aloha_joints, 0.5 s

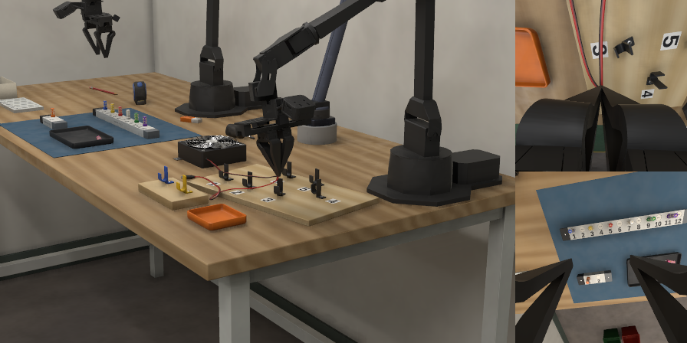R joints 0 -3 98 0 87 1, 395 -470 196, -4 0 -100, 3 100 0, 66. L joints 12 2 118 -9 65 109, 373 434 77, -5 15 -99, -100 -6 4, 0. Camera 1175 1766 513, -47 -84 -27, -87 49 -1
[0.207, 0.027, 2.053, -0.155, 1.143, 1.906, 0.00, 0.001, -0.052, 1.718, -0.001, 1.513, 0.026, 1.00]

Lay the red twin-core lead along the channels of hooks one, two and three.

[0.224, 0.007, 2.137, -0.149, 1.108, 2.060, 0.00, 0.001, -0.052, 1.718, -0.001, 1.513, 0.026, 1.00]
